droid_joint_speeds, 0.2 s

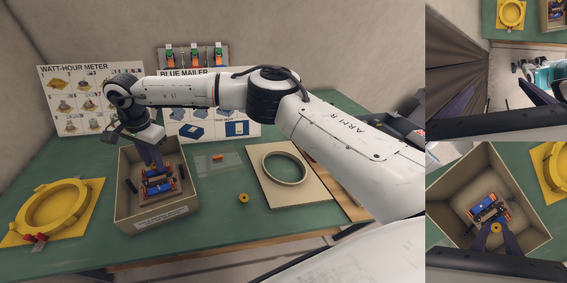R joints 92 -1 -95 63 -86 86 108, 514 42 73, 0 1 -100, 70 71 1, 36. L joints 150 -8 74 97 27 98 76, 139 507 412, 0 0 -100, 0 -100 0, 128. Torso joints 376. Base. Head -20 44. Camera 147 -28 489, 68 -25 -69, -34 -94 0

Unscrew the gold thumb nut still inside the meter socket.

[0.03, 0.00, -0.04, 0.02, 0.02, -0.03, 2.26, 0.72, 0.00, 0.00, 0.00, 0.00, 0.00, 0.00, 0.00, 0.00, 0.000, 0.000, 0.000, 0.00, 0.00, 0.00]
